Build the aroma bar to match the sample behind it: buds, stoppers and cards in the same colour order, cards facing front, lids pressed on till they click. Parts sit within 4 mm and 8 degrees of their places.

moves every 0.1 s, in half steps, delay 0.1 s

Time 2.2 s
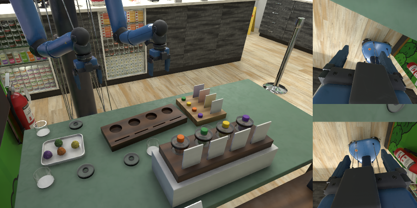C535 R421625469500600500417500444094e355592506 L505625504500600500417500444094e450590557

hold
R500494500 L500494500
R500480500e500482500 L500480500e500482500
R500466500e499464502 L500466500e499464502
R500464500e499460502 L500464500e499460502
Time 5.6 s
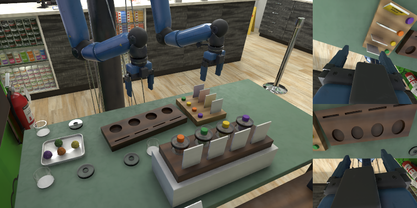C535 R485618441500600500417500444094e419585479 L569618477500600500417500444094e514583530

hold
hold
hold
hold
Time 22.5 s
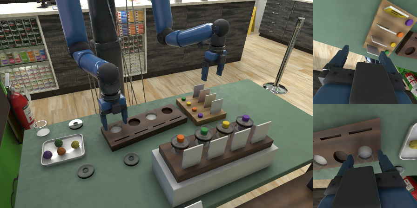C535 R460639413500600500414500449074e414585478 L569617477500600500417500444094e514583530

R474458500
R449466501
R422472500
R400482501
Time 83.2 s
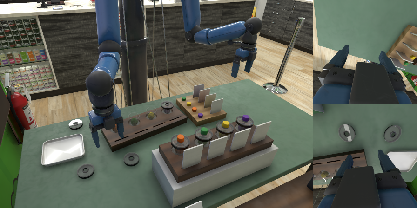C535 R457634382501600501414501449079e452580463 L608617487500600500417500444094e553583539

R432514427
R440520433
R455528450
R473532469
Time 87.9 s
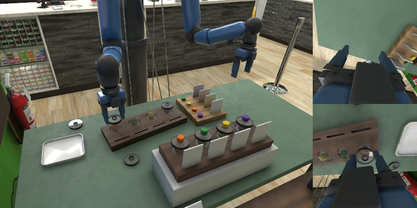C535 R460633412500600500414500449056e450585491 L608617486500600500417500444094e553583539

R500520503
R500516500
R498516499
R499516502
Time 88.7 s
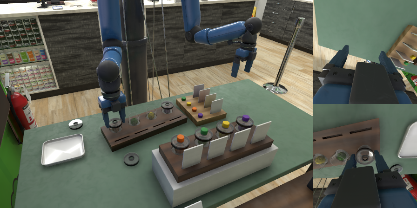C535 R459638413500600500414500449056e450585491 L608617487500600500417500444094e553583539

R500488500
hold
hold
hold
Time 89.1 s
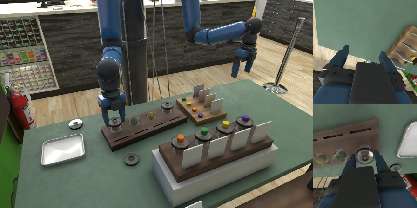C535 R459636412500600500414500449056e449585492 L608617486500600500417500444094e553583539

hold
hold
R498506499
R500512500
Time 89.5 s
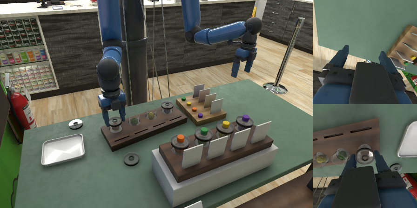C535 R460636413500600500414500449056e449585492 L608617487500600500417500444094e553583539

R500508500
hold
hold
hold
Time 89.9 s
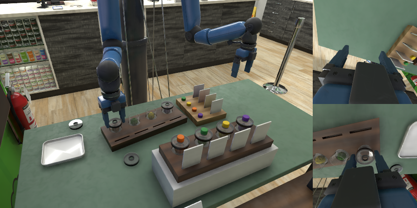C535 R459638413500600500414500449056e449585492 L608617487500600500417500444094e553583539

hold
hold
R500500500500500500522
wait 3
R500500500
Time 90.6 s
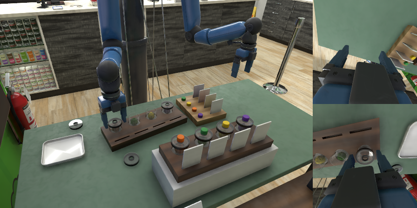C535 R459638413500600500414500449074e449585492 L608617487500600500417500444094e553583539

hold
R500490500
R501472498
R507466488
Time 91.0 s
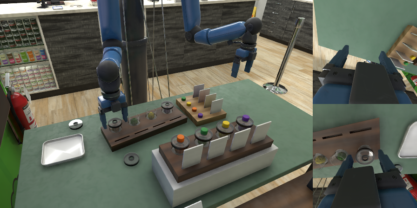C535 R459636413500600500414500449078e450585491 L608617487500600500417500444094e553583539

R518472471
R528484448
R537498427
R545508413
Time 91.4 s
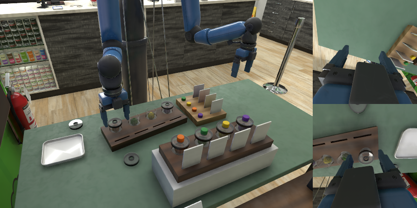C535 R463631406500600500414500449078e451585484 L608617487500600500417500444094e553583539

R550516407
R546524412
R543530419
R534534437
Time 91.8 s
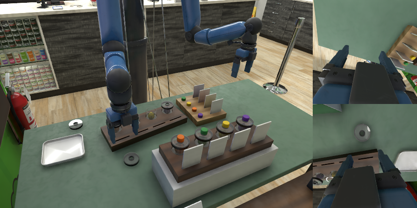C535 R473635387500600501414500449078e456580465 L608617486500600500417500444094e553583539

R521536463
R511528483
hold
R500502500
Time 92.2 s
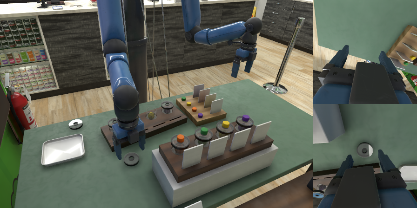C535 R479642377500600501414500449078e459576454 L608617486500600500417500444094e553583539

hold
hold
R499520502
R500540503
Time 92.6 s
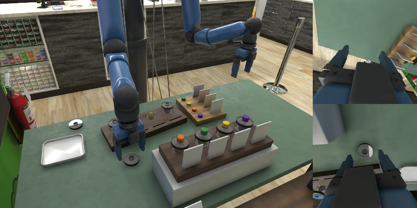C535 R479643377500600500414500449078e459576454 L608617487500600500417500444094e553583539

R500542500
R500532500
R500518500
hold
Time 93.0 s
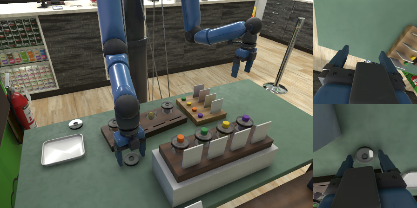C535 R479651378500600501414500449078e459575453 L608617486500600500417500444094e553583539

hold
hold
R499498502500500500460
R500500500500500500460
R500500500500500500460
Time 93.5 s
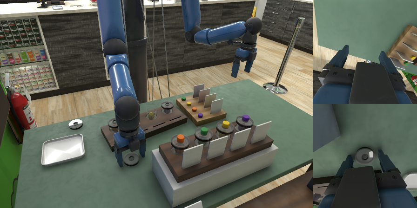C535 R479652378500600500414500449078e459575453 L608617487500600500417500444094e553583539

hold
R500498500500500500460
R500500500500500500460
R500496500500500500490
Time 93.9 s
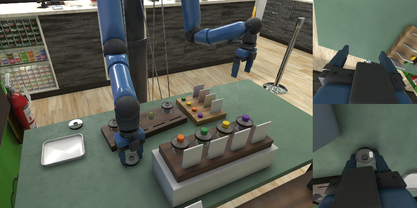C535 R479652378500600500414500449056e459575453 L608617487500600500417500444094e553583539

R500480503500500500490
R503464510500500500490
R508456529
R513454551
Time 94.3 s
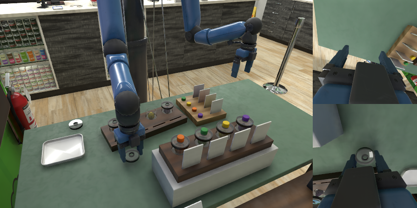C535 R479646379500600500414500449056e459576455 L608617486500600500417500444094e553583539

R519458570
R524462587
R525466595
R525468598
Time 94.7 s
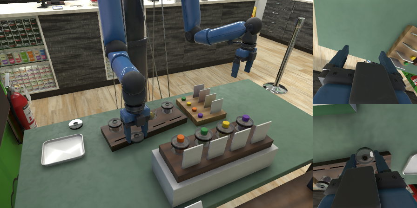C535 R484637395500600500414500449056e457581468 L608617487500600500417500444094e553583539

R525470598
R526472596
R526476596
R528482595
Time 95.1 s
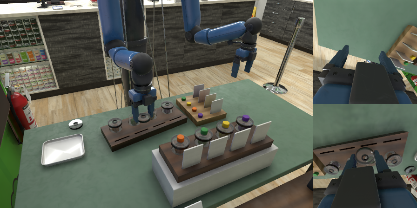C535 R489631416500600500414500449056e453585485 L608617487500600500417500444094e553583539

R529492583
R525504565
R520518543
R512524524
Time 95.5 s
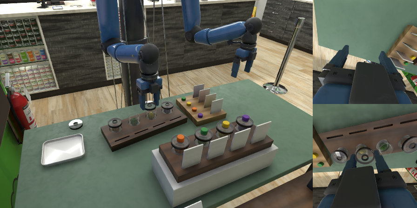C535 R495630432500600500414500449056e448585495 L608617487500600500417500444094e553583539

R505516509
R500506503
hold
hold
